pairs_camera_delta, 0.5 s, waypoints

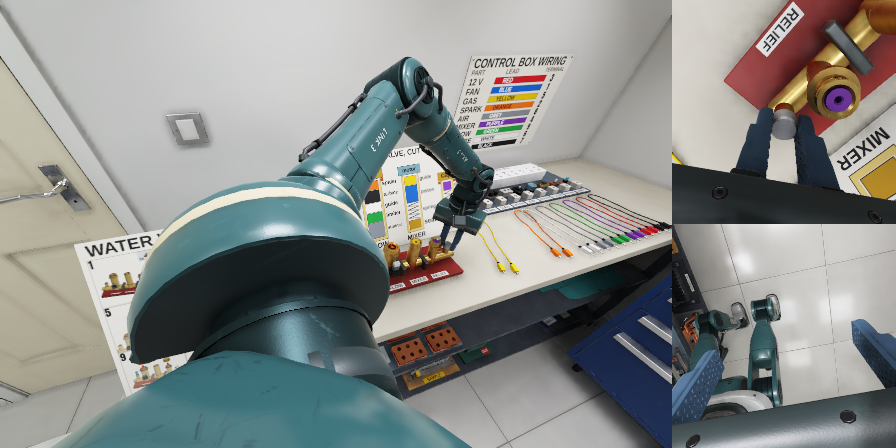R 355 290 -102, 0 78 62, 33 59 -74, 110. L 316 55 668, 0 79 61, -74 -41 53, 20. Base. Head 71 38. Camera 533, 0 -78 -62

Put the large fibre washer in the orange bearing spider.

R: position x=+0 y=+1 z=+0 | L: position x=+0 y=-8 z=-6 rotation rx=-0.1 ry=+0.5 rz=+0.3 grip=+15 | base forward=+0 left=+0 turn_left=+0.0 | head pan=-0.8 tilt=+0.0
